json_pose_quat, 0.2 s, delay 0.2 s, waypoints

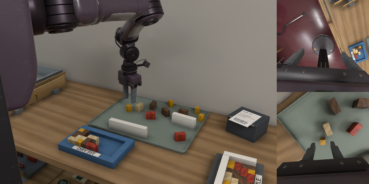R 385 -596 929, 0 0 -100, -99 -11 0, 44. L 372 42 1257, 0 0 -100, 0 -100 0, 110. Base. Camera -606 -36 1470, 78 -48 -41, -52 -86 1
{"right": {"position": [0.385, -0.596, 0.929], "rotation": [0.001, -0.745, 0.668, -0.001], "gripper": 0.044}, "left": {"position": [0.372, 0.042, 1.257], "rotation": [0.001, -1.000, 0.000, 0.001], "gripper": 0.110}, "base": [0.000, 0.000, 0.000]}

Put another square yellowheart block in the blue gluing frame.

{"right": {"position": [0.386, -0.596, 0.893], "rotation": [0.001, -0.739, 0.674, 0.000], "gripper": 0.027}, "left": {"position": [0.373, 0.042, 1.257]}, "base": [0.000, 0.000, 0.001]}
